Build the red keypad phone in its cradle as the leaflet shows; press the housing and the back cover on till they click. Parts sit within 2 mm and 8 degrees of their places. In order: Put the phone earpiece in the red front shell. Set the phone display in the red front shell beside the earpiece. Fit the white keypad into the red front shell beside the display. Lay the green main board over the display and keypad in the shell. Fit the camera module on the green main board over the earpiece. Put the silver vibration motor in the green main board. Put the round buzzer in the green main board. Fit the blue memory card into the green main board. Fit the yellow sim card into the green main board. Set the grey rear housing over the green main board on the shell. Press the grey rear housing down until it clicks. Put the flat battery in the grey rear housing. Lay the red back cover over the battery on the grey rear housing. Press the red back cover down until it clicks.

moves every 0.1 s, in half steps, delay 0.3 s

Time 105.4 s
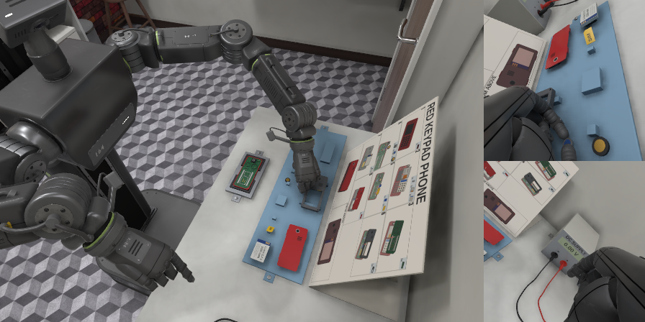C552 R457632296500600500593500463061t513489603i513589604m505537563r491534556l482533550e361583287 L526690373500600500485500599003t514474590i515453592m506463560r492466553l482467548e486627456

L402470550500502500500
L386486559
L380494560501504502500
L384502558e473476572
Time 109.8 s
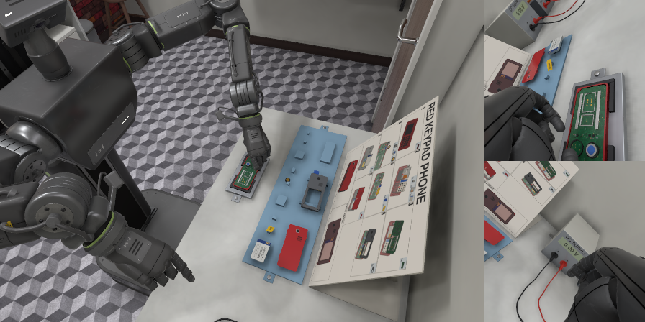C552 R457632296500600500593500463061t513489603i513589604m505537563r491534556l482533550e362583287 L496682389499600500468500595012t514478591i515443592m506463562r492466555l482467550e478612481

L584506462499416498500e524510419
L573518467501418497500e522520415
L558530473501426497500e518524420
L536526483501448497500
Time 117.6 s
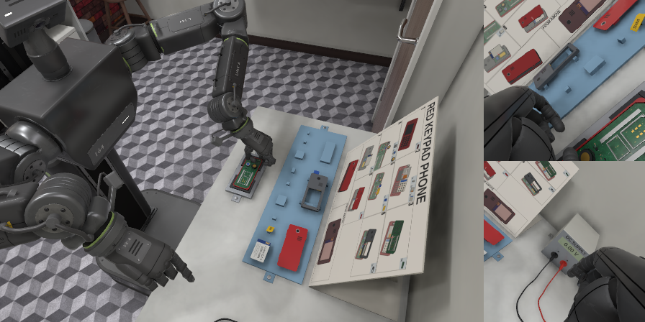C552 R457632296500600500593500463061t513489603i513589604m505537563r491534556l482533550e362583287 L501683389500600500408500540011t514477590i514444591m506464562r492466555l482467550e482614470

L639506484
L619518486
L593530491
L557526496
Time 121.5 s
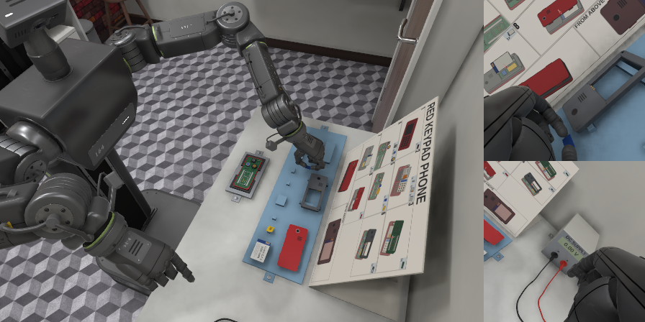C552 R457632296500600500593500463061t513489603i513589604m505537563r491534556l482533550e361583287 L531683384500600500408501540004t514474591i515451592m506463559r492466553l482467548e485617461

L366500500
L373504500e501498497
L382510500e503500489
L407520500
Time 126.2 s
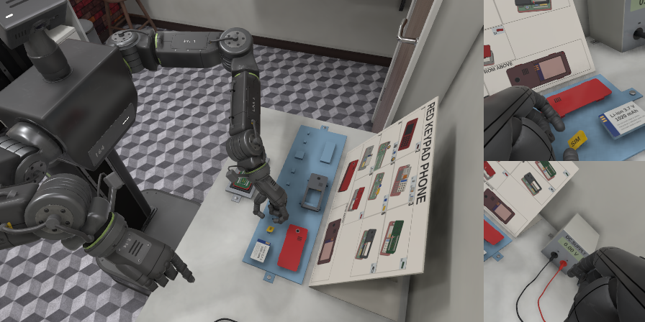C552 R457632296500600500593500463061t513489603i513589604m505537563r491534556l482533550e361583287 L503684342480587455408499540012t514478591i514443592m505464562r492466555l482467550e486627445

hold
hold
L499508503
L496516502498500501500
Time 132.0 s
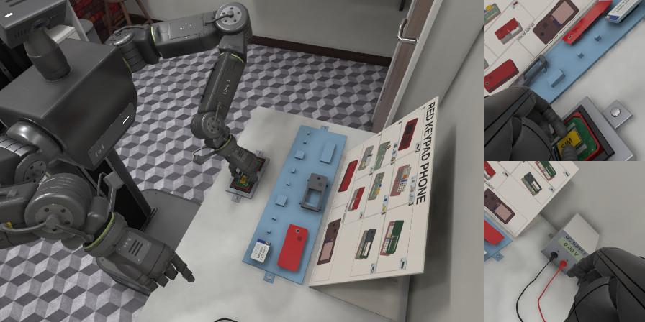C552 R457632296500600500593500463061t513489603i513589604m505537563r491534556l482533550e362583287 L488688378500600500409500541004t515474590i515451592m505464559r492465552l482467548e485614455

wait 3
Lt500499500i500500501
Lt500501500i500499500
Lt500502500i500498500
Lt500503500i500497500
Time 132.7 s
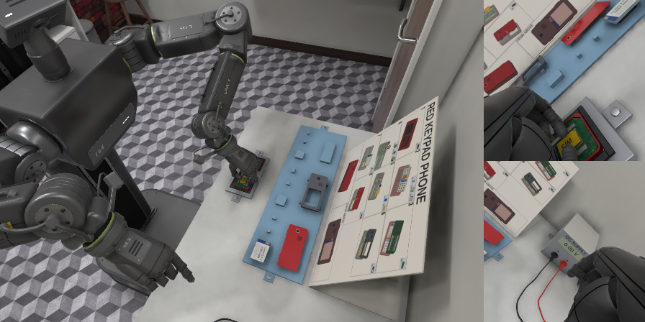C552 R457632296500600500593500463061t513489603i513589604m505537563r491534556l482533550e362583287 L488688378500600500409500542004t515474590i515451592m505464559r492465552l482467548e485614456

Lt500504500i500496500
Lt500502500i499496500
Li499496500
L498494501t500499500i499498500
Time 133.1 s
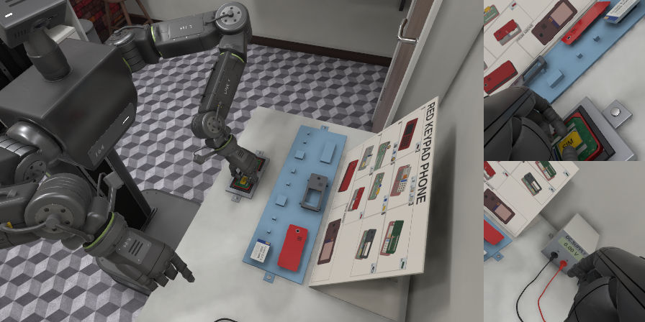C552 R457632296500600500593500463061t513489603i513589604m505537563r491534556l482533550e362583287 L488688378500600500409500542006t515476590i515450592m505464559r492465552l482467548e485614456

L498488501
L498484501i500499500m500500501r500500501
Lm500500502r500500502l500500501
Lm500500502
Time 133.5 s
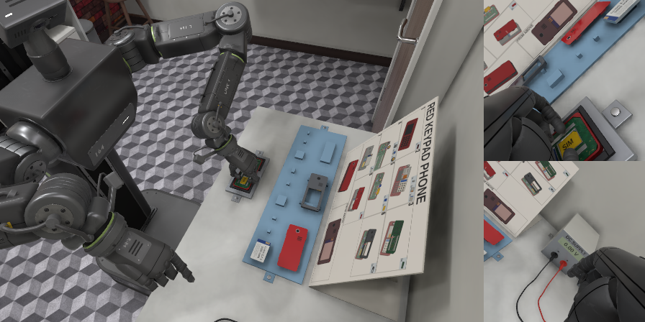C552 R457632296500600500593500463061t513489603i513589604m505537563r491534556l482533550e362583287 L488688378500600500409500542011t514478590i515445591m505464559r492465552l482467548e485614456

Lm500500502l500500501
L499498503r500500501l501500501
hold
L501496502t500503500i500497500r500501501
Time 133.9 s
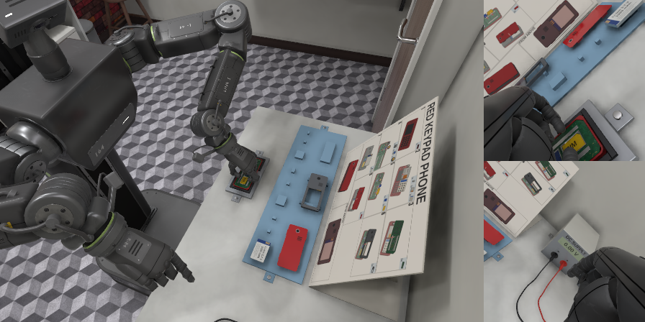C552 R457632296500600500593500463061t513489603i513589604m505537563r491534556l482533550e362583287 L488686378500600500409500542010t514477590i515444592m505464561r492466554l482467549e485613456

L509486500t499509502i499492500
L526476497t497513502i498487500
L556474490500498500500t498513503i498487503
L587480485500496500500e499490498
L609488480e501496488
L622494477499496498500e501498481
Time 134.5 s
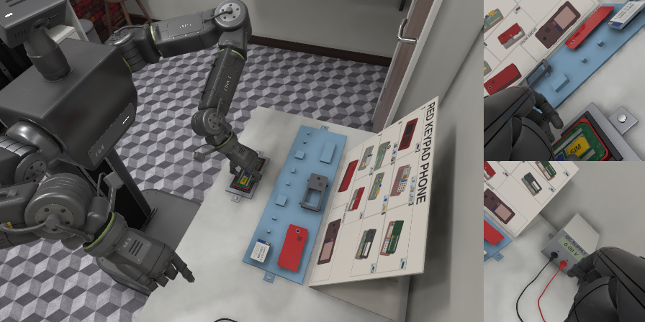C552 R457632296500600500593500463061t513489603i513589604m505537563r491534556l482533550e362583287 L489684377500600500409500542023t513485592i514436592m505464562r492466555l482467550e485612456

L626496477499496498500
L626498477499496498500
L626500477499496498500
L623506479499496498500
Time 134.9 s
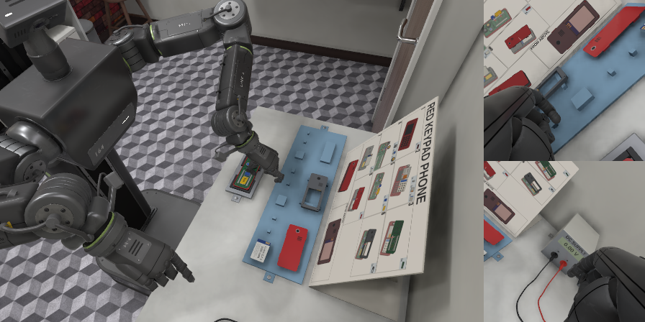C552 R457632296500600500593500463061t513489603i513589604m505537563r491534556l482533550e362583287 L505682374500600500409499541035t512493594i512428595m505464562r492466555l482467550e485611455

L606514482e503528451
L584522487
L553518492499498498500
hold
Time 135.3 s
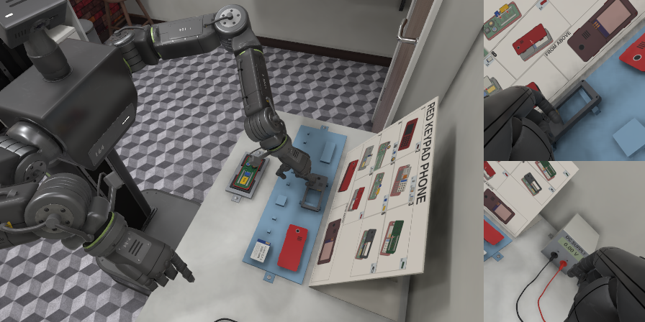C552 R457632296500600500593500463061t513489603i513589604m505537563r491534556l482533550e361583287 L525682370499600501408499539035t512493594i512428595m505464562r492466555l482467550e485614450

hold
hold
hold
L498508501
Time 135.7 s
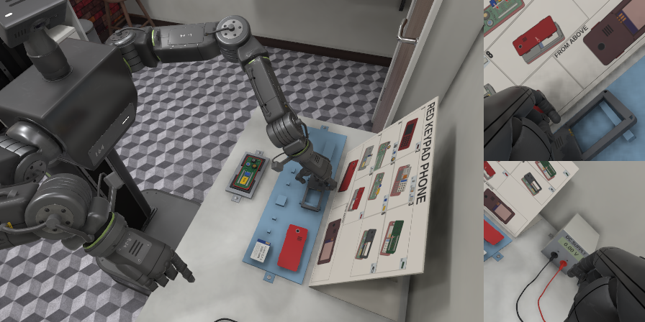C552 R457632296500600500593500463061t513489603i513589604m505537563r491534556l482533550e361583287 L536685368499600501407499538035t512493594i512428595m505464562r492466555l482467550e486618444

L500514500
L501520502
L499520503
hold
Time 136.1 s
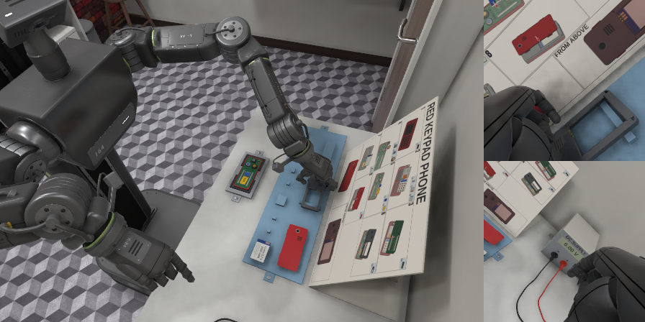C552 R457632296500600500593500463061t513489603i513589604m505537563r491534556l482533550e361583287 L536686368500600500407500538035t512493594i512428595m505464562r492466555l482467550e486618444

hold
hold
hold
Lt500499498i500502497
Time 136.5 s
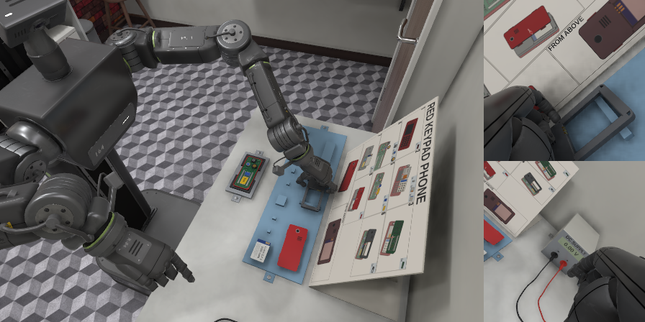C552 R457632296500600500593500463061t513489603i513589604m505537563r491534556l482533550e361583287 L536689368500600500407500537035t512493594i512428595m505464562r492466555l482467550e486620443

Lt501496497i501505497
Lt501496497
Lt501495498i501504499
Lt499500500i500501499
Lt499498501i500504499m500500499r500500499
Lt500496500i501507498m500500497r500500497l500500498
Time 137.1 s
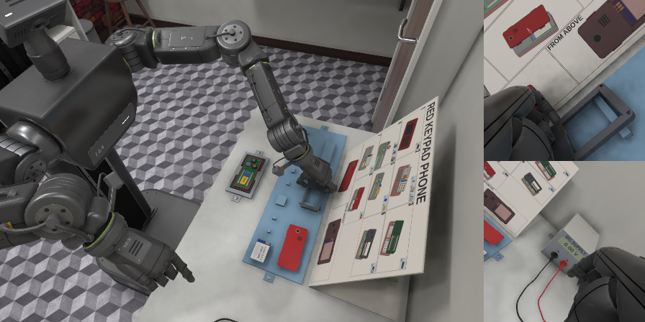C552 R457632296500600500593500463061t513489603i513589604m505537563r491534556l482533550e361583287 L536689368500600500407500537030t513490591i513432592m505464562r492466555l482467550e486620443

Lt501493500i501508499
Lt501493499m500500497l501500498
Lm500500497r500500498l501500498
Lr500500498
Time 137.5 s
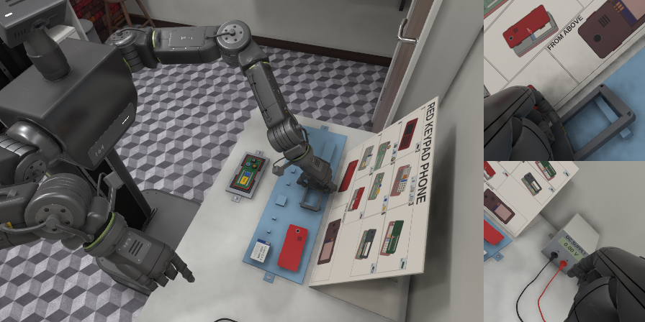C552 R457632296500600500593500463061t513489603i513589604m505537563r491534556l482533550e361583287 L536689368500600500407500537029t513490592i513433591m505464561r492466554l482467549e486620443

Lt500493498m501500497r500500498l500500498
hold
Lm500500498r500500498l500500498
hold
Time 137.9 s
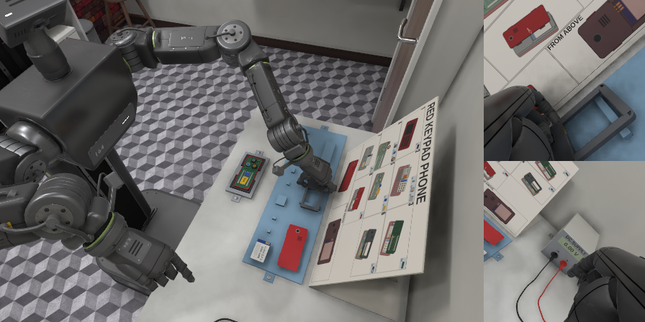C552 R457632296500600500593500463061t513489603i513589604m505537563r491534556l482533550e361583287 L536689368500600500407500537028t513490592i513434591m505464557r492467551l483467546e486620443

L496490502t500495499i501508498m500499498r500499498l500499499
L495474503
L476464511
L444462526e499468544
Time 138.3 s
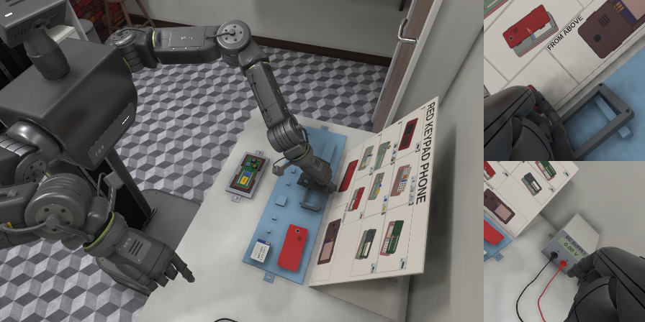C552 R457632296500600500593500463061t513489603i513589604m505537563r491534556l482533550e361583287 L536689368500600500407500537027t513488591i513433592m505464555r492467549l482467544e486620443

L410470539r499499499l500499499e497462561
L384480551498502501500e494466574
L370488559e492470573
L364494560
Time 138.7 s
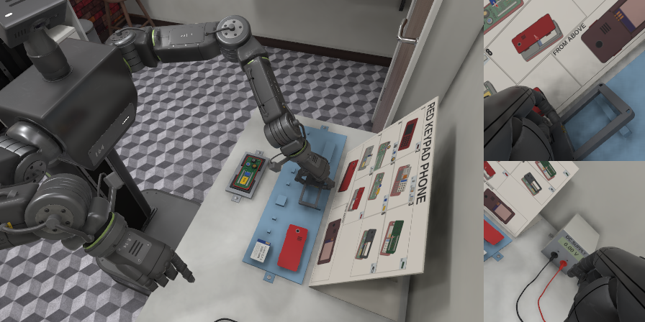C552 R457632296500600500593500463061t513489603i513589604m505537563r491534556l482533550e361583287 L533685369500600500407500537028t513488591i513433592m506463553r492466548l482466544e486617446

L364500560501502502500
L368506558501502502500
L383512549e494504540
L407518539499502503500e495508525
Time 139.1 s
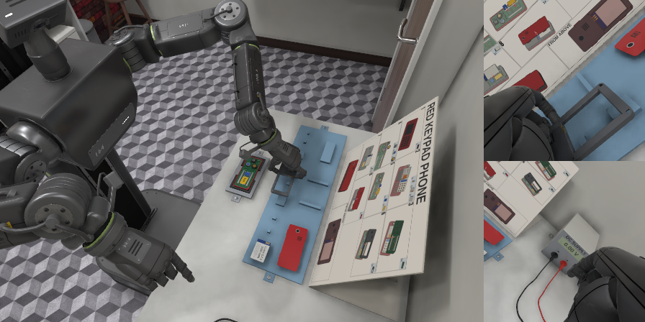C552 R457632296500600500593500463061t513489603i513589604m505537563r491534556l482533550e361583287 L514682378501600499408501538028t513488591i513433592m506463553r491465547l482465543e484612458

L437520527e498508513
L466514516
hold
L493502504
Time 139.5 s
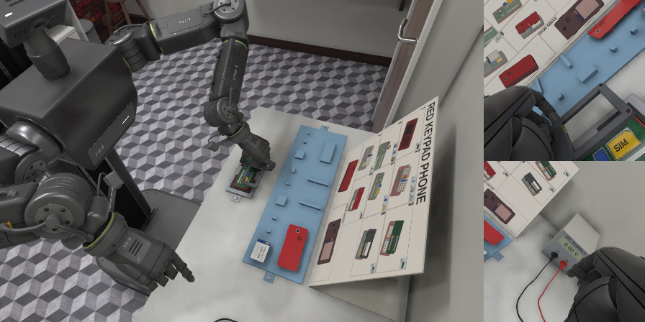C552 R457632296500600500593500463061t513489603i513589604m505537563r491534556l482533550e362583287 L496683385501600499408501539028t513488591i513433592m506463553r491465547l482465543e483612466

hold
hold
L498506501500502500500
L499512503499502498500
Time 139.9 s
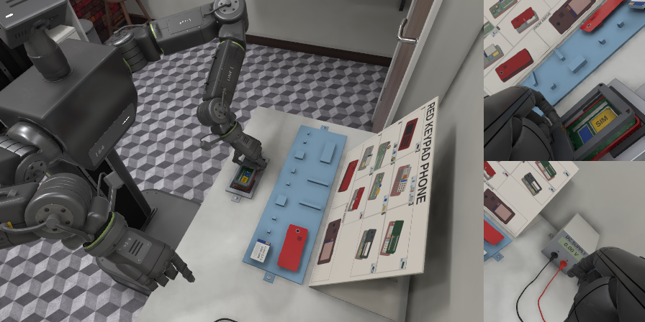C552 R457632296500600500593500463061t513489603i513589604m505537563r491534556l482533550e362583287 L491685387500600499408500539028t513488591i513433592m506463553r491465547l482465543e483613467

L497514504
L497512504
hold
hold
hold
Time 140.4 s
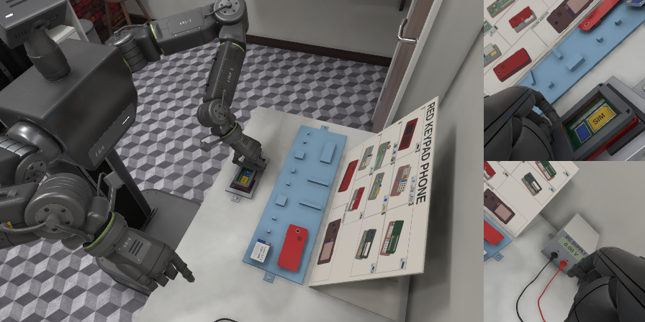C552 R457632296500600500593500463061t513489603i513589604m505537563r491534556l482533550e362583287 L491687387500600499408500540028t513488591i513433592m506463553r491465547l482465543e483614467

Lt499496500i501506499r500499500
Lt500499500i500502500
Lt500501500i500499500r500501500
Lt500501500i500499500r500501500
Lt499502500i500498500
Lt500503501i500498501
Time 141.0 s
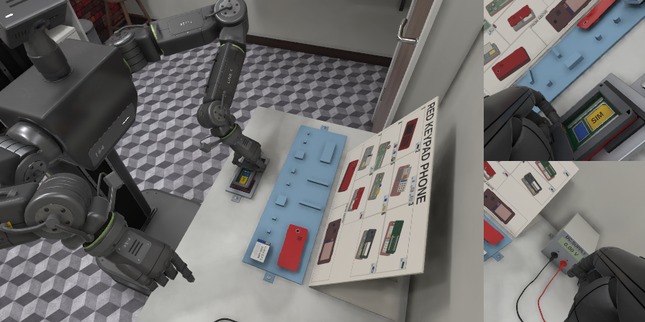C552 R457632296500600500593500463061t513489603i513589604m505537563r491534556l482533550e362583287 L491688387500600499408501540029t513489591i513432592m506463553r491465547l482465543e483615467

Lt501505503i500496504
Lt500503503i500497503m500501503r500500502l500500501
Lm500500505r500501503l500501503
Lm500500505l501502503
Lm500500505r500500505l500501504
Lm500500504r500500504
Lm500500503r500500503l500500502
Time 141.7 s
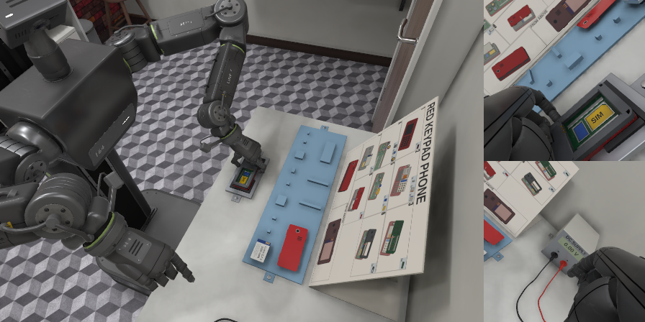C552 R457632296500600500593500463061t513489603i513589604m505537563r491534556l482533550e362583287 L491688387500600499408501540037t513495594i513427595m506463556r492466549l482466544e483615467

Lr500500502l500500501
Ll500500501
L498492501
L498482501
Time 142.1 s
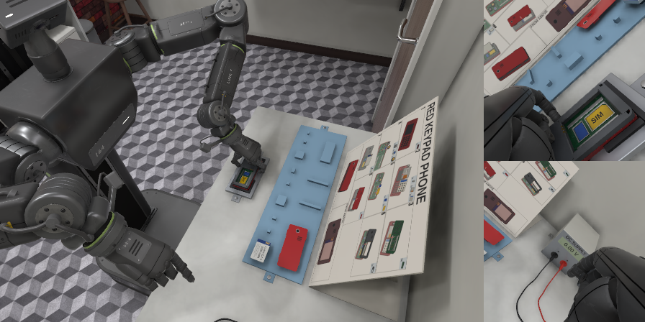C552 R457632296500600500593500463061t513489603i513589604m505537563r491534556l482533550e362583287 L491688387500600499408501540036t513494595i513427595m506463562r492466555l482467549e483615467

L501464502502502499500l501500501
L502450504
L502458504
L499474503
hold
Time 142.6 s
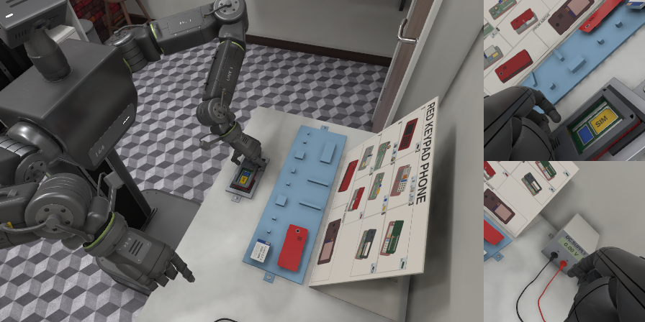C552 R457632296500600500593500463061t513489603i513589604m505537563r491534556l482533550e362583287 L491685387500600499409501540036t513494595i513427595m506463562r492466555l482467550e483613467

hold
hold
hold
Lt509494502i500493501m499500506r500500501
